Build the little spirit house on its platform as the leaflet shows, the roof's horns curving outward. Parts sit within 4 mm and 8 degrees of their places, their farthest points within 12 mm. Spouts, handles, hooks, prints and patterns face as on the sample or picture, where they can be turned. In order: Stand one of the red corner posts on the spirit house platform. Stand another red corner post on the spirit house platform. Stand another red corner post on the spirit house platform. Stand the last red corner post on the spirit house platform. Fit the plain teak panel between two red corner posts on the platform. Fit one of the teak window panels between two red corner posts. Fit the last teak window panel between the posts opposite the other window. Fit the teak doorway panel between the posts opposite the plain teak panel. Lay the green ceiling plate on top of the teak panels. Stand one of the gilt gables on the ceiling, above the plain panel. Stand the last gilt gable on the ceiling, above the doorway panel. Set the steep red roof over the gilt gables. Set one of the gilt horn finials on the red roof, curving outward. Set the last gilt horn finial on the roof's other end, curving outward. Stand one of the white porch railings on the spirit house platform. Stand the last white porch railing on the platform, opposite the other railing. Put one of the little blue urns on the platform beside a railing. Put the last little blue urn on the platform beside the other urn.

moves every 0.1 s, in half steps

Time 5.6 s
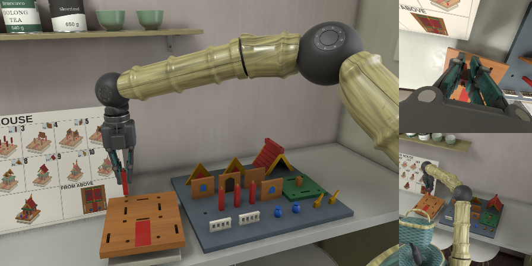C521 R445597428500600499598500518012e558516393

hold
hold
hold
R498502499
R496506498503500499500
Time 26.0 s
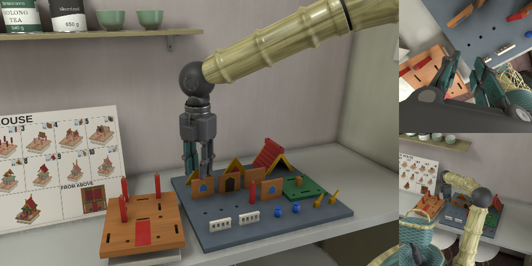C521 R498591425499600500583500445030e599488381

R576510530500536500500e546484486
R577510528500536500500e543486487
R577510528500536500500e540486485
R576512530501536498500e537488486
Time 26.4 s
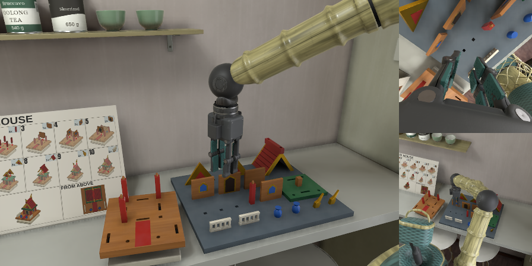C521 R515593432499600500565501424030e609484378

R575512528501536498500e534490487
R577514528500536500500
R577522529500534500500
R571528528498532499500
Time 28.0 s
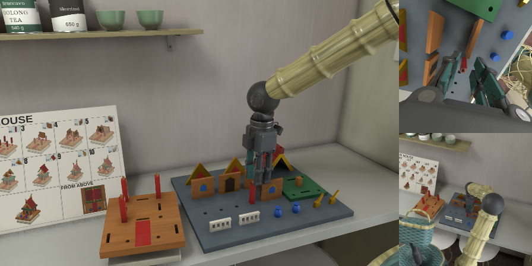C521 R539606441499600500534500406030e618484377

R501550498e480510515
R498544499e487514518
R500530500
R501518498
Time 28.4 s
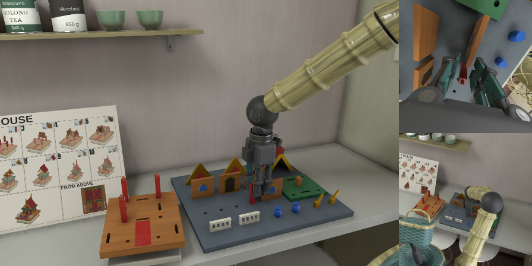C521 R539616441499600501533501406030e615486380

R498508499
hold
hold
R500500500500500500470
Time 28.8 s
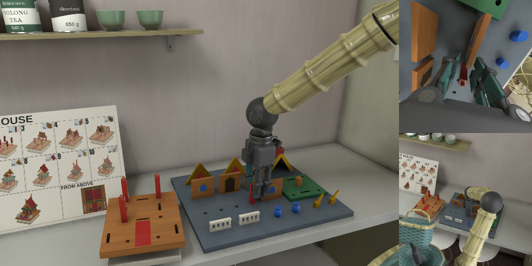C521 R539617441499600501533501406030e614486381

hold
hold
hold
R501496498
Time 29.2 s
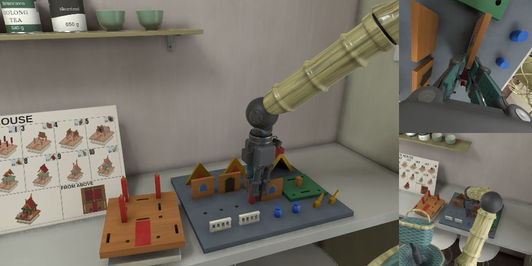C521 R539617441499600501533501406012e614486381

R501486498
R498468499
R498440499e520486480
R495420498500496500500e527482475
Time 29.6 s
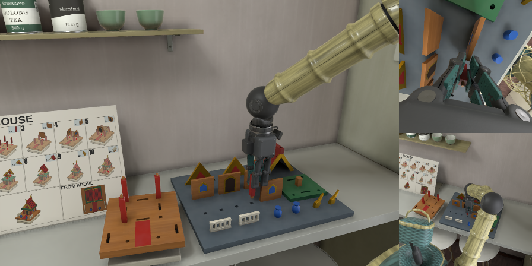C521 R538609441499600501533501406012e616484378

R478426490500486500500e515486481
R458442481498476499500e500494491
R445464477498468499500e488502501
R441478475500464500500e484506510
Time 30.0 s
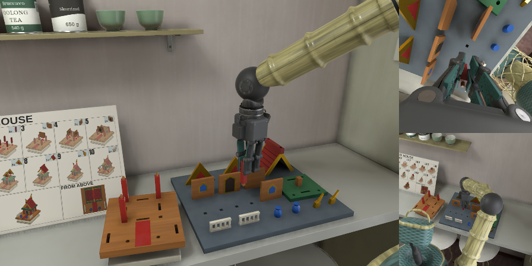C521 R529596436500600500551500414012e617482375

R442488473500462500500e483510514
R442492473500464500500e480512515
R440496473500464500500e479512517
R439496474500464500500e476512518
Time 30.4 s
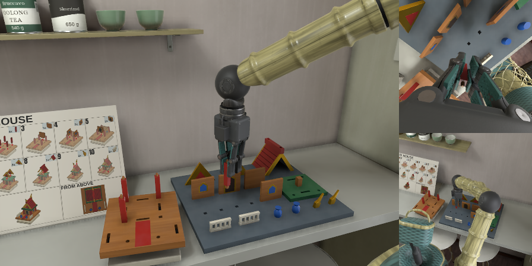C521 R518594431500600501571501429012e612485378

R442498474499464502500e475514517
R440498473499464502500e473514516
R440496473500464500500e472514518
R441496475500464500500e470516517
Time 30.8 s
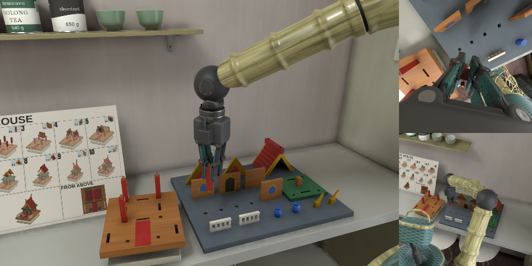C521 R503593425500600501589500455012e606487382

R440498473500464500500e468516516
R440498473499464502500e468516516
R442496473499464502500e468516516
R442498473500464500500e465520515
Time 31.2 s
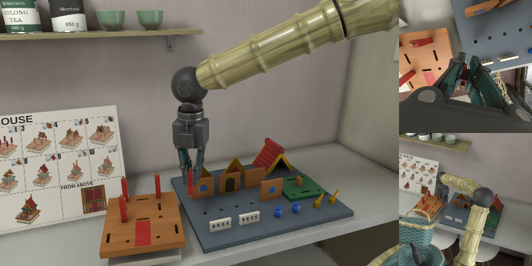C521 R492593419499600500597501477012e598491385

R439500474502464501500e463520514
R439502474502464501500e462522516
R442506473500464500500
R444514474499466502500
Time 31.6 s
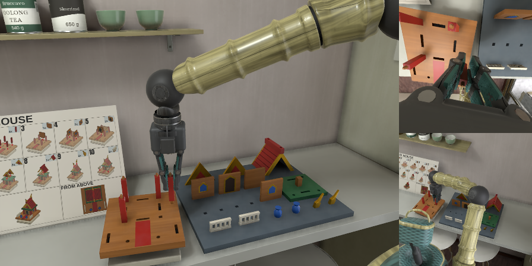C521 R479593414500600501600500505012e589496388

R453522478499474502500
R467526485500486500500
R483522490500494500500
R495512496
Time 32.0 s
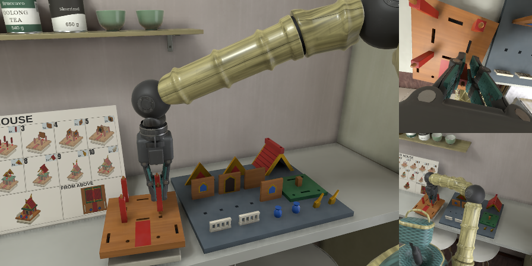C521 R471598410499600500598500518012e582499390

hold
hold
hold
hold
R498504499
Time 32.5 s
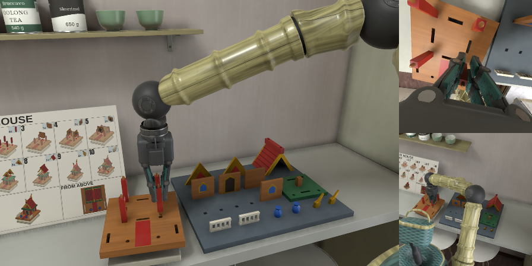C521 R471599410499600500598501518012e582500390

R498508499499500502500
R500512500
R500514500e500508509
R500516500e499508508
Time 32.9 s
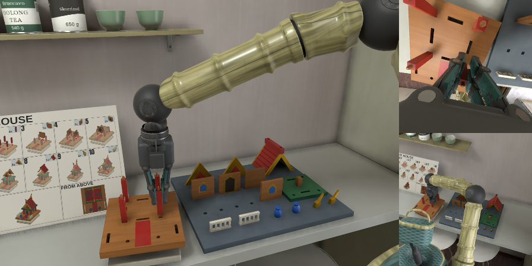C521 R471601410498600500598502518012e582501391

R500518500e496506505
R498522499e494506504
R498522499e494506504
R500518500e497504503
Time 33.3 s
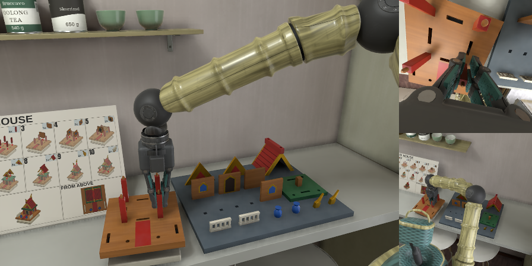C521 R471604410499600500598501518012e582502392

Re497502501
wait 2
R500508500
R500502500
hold
R500500500502500501515
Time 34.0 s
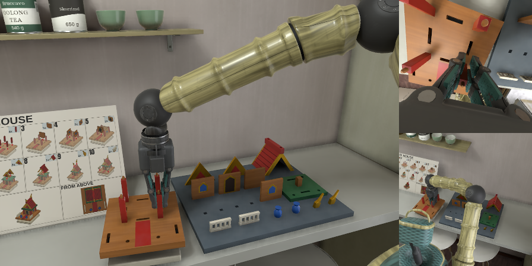C521 R471604410499600500598501518012e582501392

hold
hold
hold
R500498500
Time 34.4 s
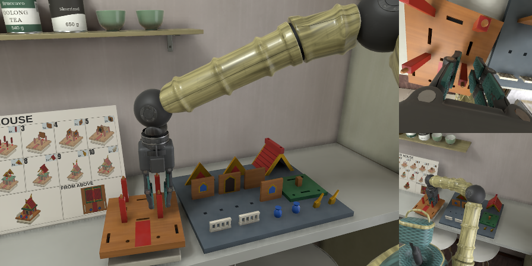C521 R471604410498600501598502518027e582501391

R498484499
R500466500
R505438502500496500500e520488494
R513418510500490500500e532488497
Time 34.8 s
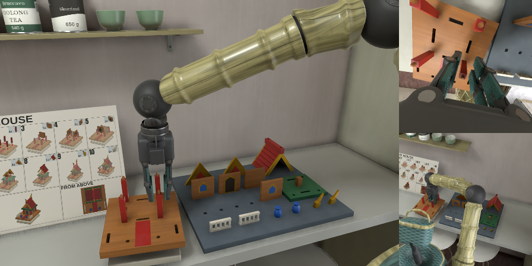C521 R471598410498600501598501519027e584499390

R529430522500478500500e545492507
R543454531501468498500e553502520
R552476539501462498500
R555490543500462500500
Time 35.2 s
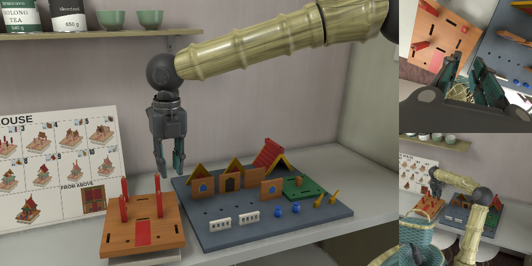C521 R478585415498600501593501537027e595499393

R554500540500462500500
R554506540501462498500e555526534
R554510540501462498500e554530536
R555512543501462498500e554530531
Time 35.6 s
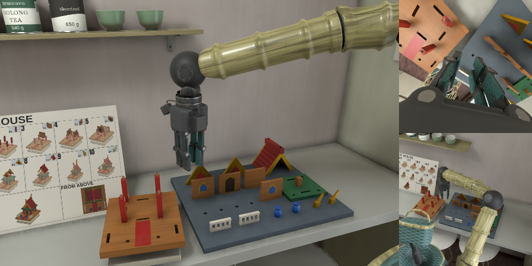C521 R492585426498600501576501565027e608504401

R554514540501462498500
R553514537500462500500
R553516537500462500500
R554516540501462498500e550532525
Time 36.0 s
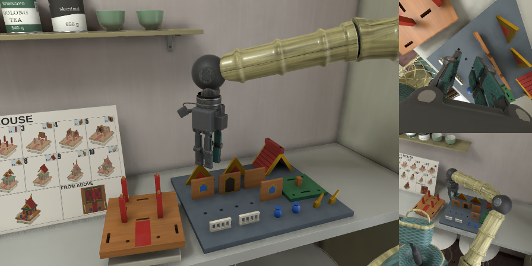C521 R502588434498600500557501582027e620510406

R552516539501462498500e550536525
R552516539501462498500e550534521
R554516540500464500500
R554516540500464500500
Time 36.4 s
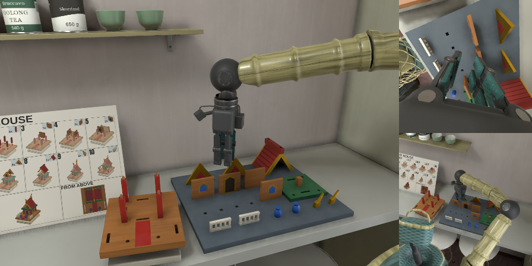C521 R514592442498600500530500595027e631518411

R554516540501462498500
R552516539501462498500e544534514
R552518539501462498500e546538514
R554520540501462498500e545536512
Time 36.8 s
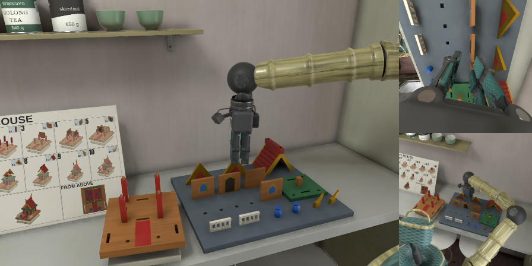C521 R528596452499600500498500600027e642525414

R553524537500462500500
R550528536500464500500
R540536529501474498500
R529538522501484498500
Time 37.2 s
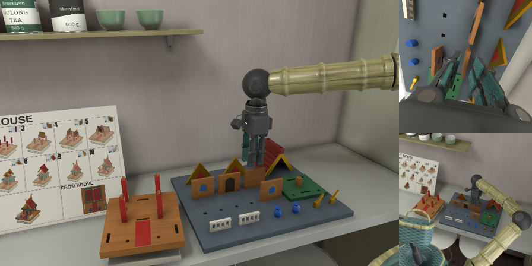C521 R539603460499600500473500596027e650532415

R515528511500492500500
R503514503e506512505
R500504500e501506503
Re500502500
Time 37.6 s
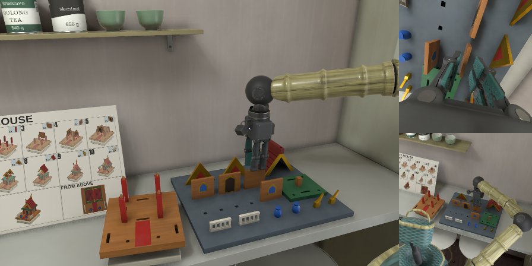C521 R540607462499600500469500595027e652535416

hold
hold
R498500499
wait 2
R498500499
hold
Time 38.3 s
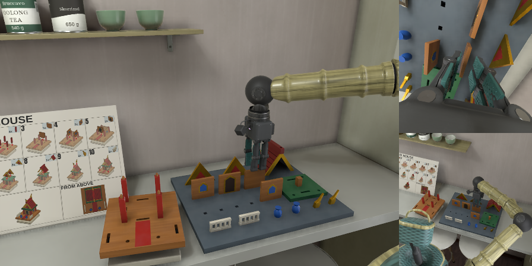C521 R540607462499600500470500595027e651535416

hold
hold
R499512497
R497526497
R498536499
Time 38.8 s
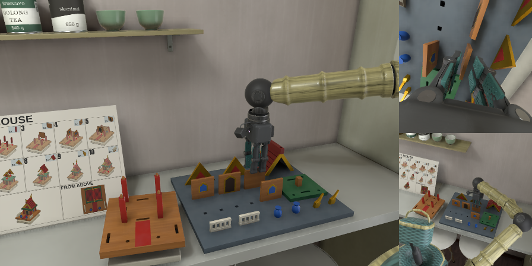C521 R540609462499600500470500595027e651536417

R498538499500498500500e498518510
R499528497
R501516498
R500504500
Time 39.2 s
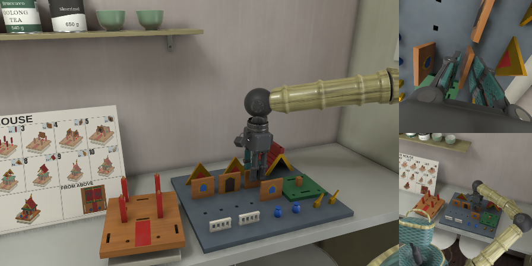C521 R540616461499600500469500595027e651538418

hold
R498498499500500500473
hold
hold
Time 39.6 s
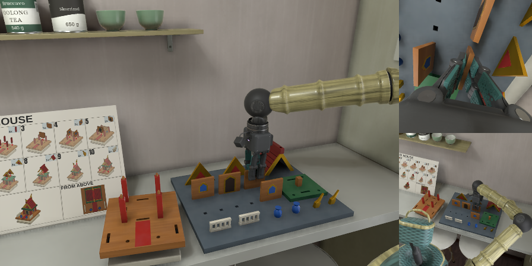C521 R540616461499600500469500595007e651538418

hold
R500498500
R500484500
R500466500
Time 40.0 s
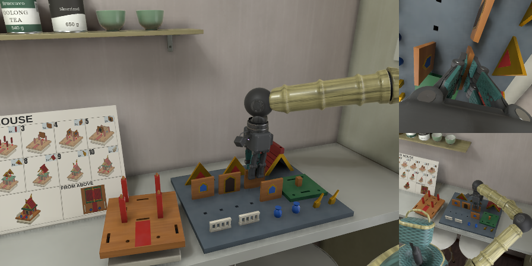C521 R540614462499600500469500595007e651538418

R498436499e498478490
R494414495e493470486
R474406484499502497500e478460486
R452412471501504498500e459458488
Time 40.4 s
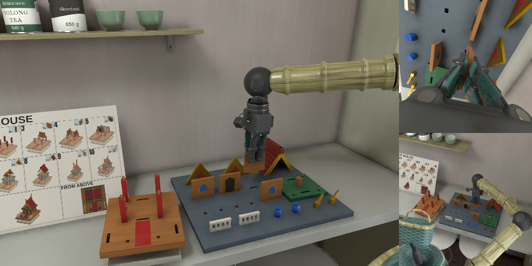C521 R538598460499600500469500595007e649531415

R430432461500504500500e447460491
R419450452500504500500e436466495
R411466449500504500500e429470496
R406476446500504500500e425474496
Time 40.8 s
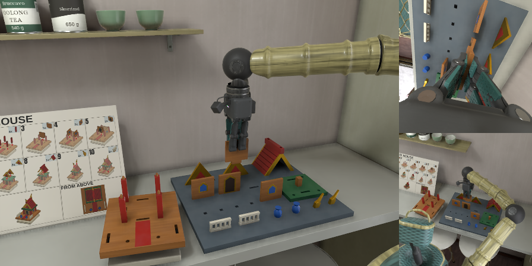C521 R521586450500600500472500596007e635523413

R405480448500504500500e420478497
R404482450499504502500e417480495
R403484453499504502500e416484492
R401482457499504502500e412486491
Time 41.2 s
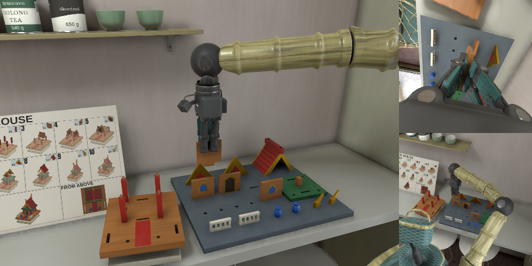C521 R500582439500600500476500597007e617518412

R398480463500504500500e408490489
R397482466500504500500e405494486
R398484469502504501500e403496482
R397486471502504501500e402500479
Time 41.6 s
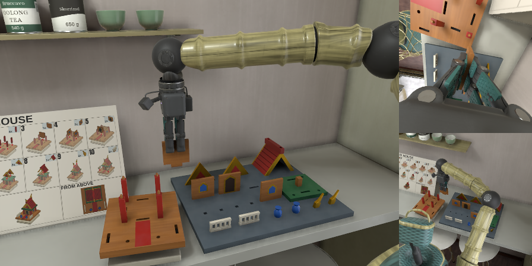C521 R477578432500600500479500598007e595517409

R397496471499504502500e402508479
R402510473499504502500e410514481
R433526483e436518491
R465536491e470516499
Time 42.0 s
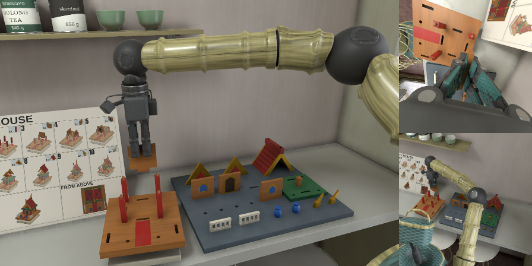C521 R457579426500600499481501598007e576519405

R490528498e491512505
R500514500
hold
R500502500
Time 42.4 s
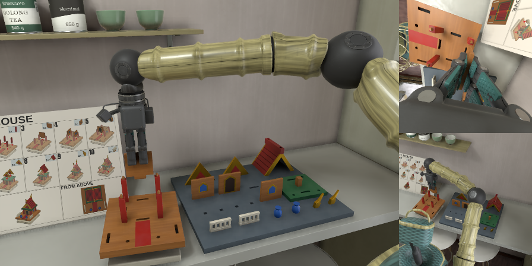C521 R456583426499600499481500598007e575521406

hold
R500500500
hold
hold
R502498501
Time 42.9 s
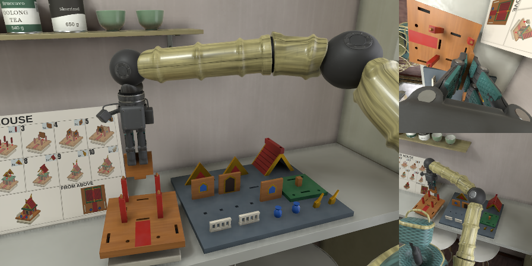C521 R456584426499600499481500598007e575521406

hold
R503498499
hold
hold
hold
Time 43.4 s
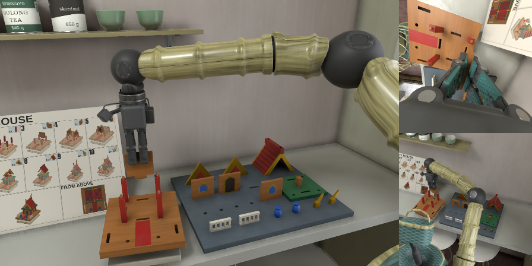C521 R456583426499600499481500598007e575521406

R498502499500502500500
R496504498502502501500
R498504499
R501504498
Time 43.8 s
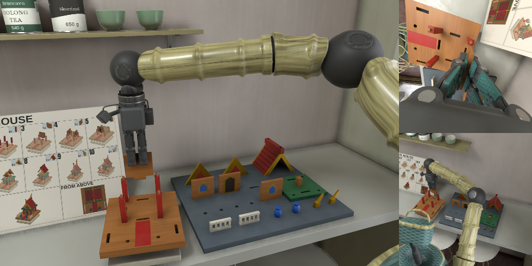C521 R456584426499600500482500598007e575521406

R501508498
R500512500
R500508500
hold
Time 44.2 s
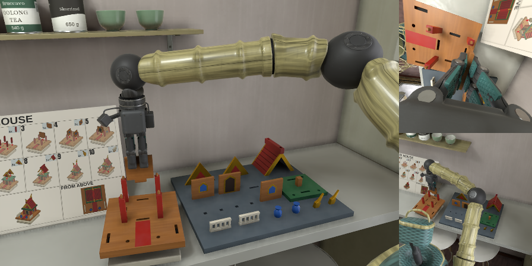C521 R456586426499600500482500598007e575521406

hold
R498512499
R498526499
R500540500
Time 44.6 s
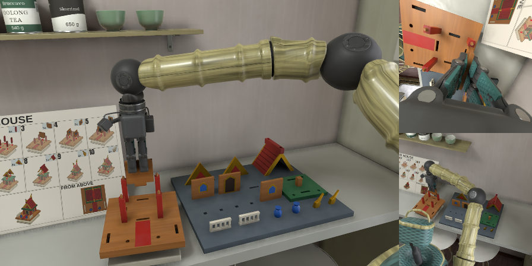C521 R456590426499600500482500598007e575522406

R503548499497500501500e503522517
R501546498e503524517
R500540500e499518511
R500528500e499512506
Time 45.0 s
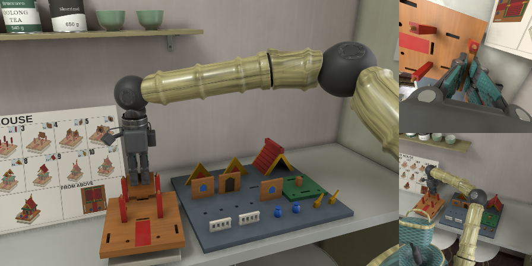C521 R456600426499600499482501598007e575526409

R499518497
R500514500
R501514498
R501514498
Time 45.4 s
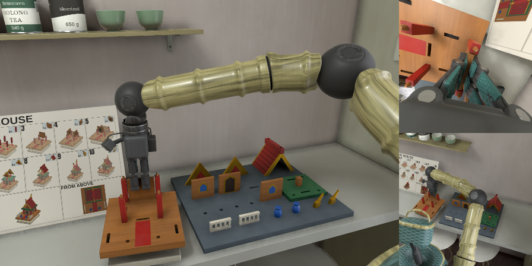C521 R456602426499600499482500598007e575528410

R501512498
R500514500
hold
hold
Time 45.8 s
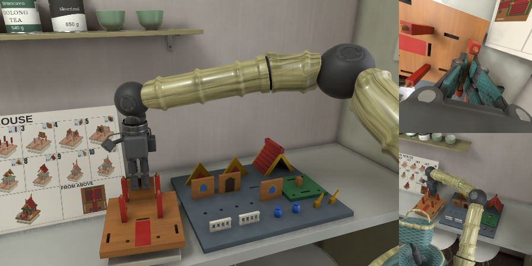C521 R456602426499600499482500598007e574527410

R501506498
R500502500500500500517
R500500500
hold
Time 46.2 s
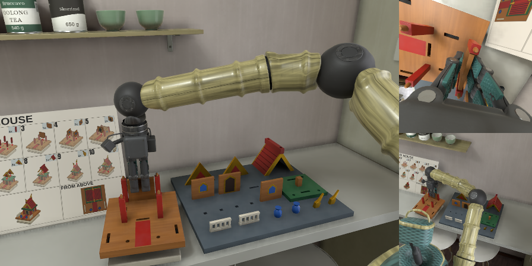C521 R456603426499600500482500598021e574527409

hold
R501496498
R501484498
R502468501e505494498
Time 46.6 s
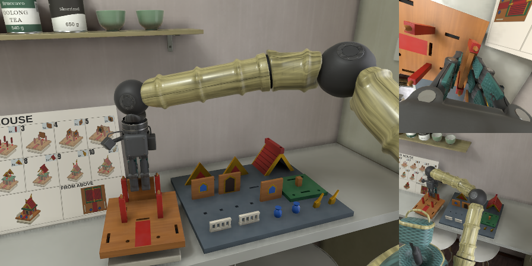C521 R456600426499600500482500598024e575527409

R509444504500498500500e512486497
R521430512500496500500e525476494
R551442528500494500500e549476503
R577472539500494500503e572488515
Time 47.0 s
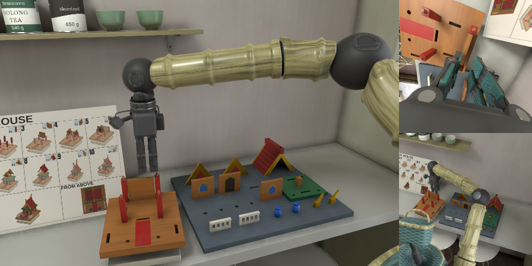C521 R464588430499600500479500598024e581522409

R590502548500494500503e581500524
R590524548498492499500e582510527
R586534543498492499500e579516525
R586540543501492498500e578518522
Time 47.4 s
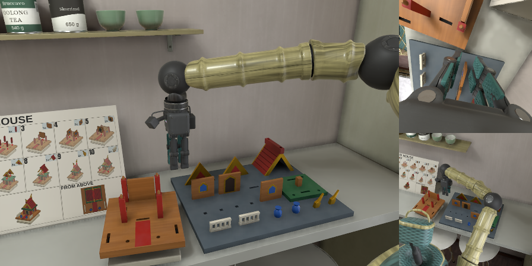C521 R481592439499600499474500597027e599524414

R582546542501492498500e571522522
R573550538500494500500e563524520
R549548527500496500500e544522515
R528538515e522518510
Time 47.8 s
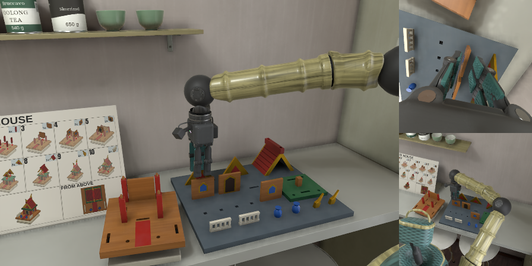C521 R497603447498600500469500595027e613529419

R511524505501498498500
R504512502
hold
R500502500
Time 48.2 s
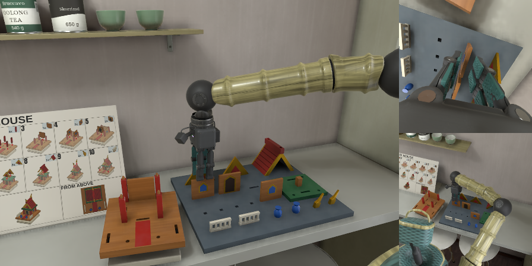C521 R498606448499600500468500595027e614530419

hold
hold
R498512499
R498526499
R498538499498500499500
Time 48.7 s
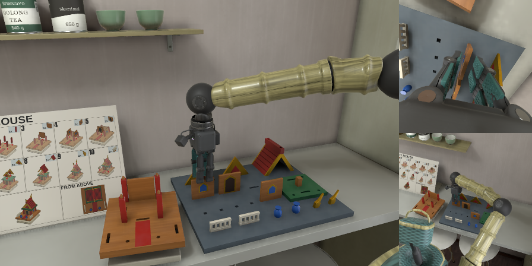C521 R498609448499600500469500595027e614531420

R498538499
R501528498500502500500e499514508
R501514498
hold
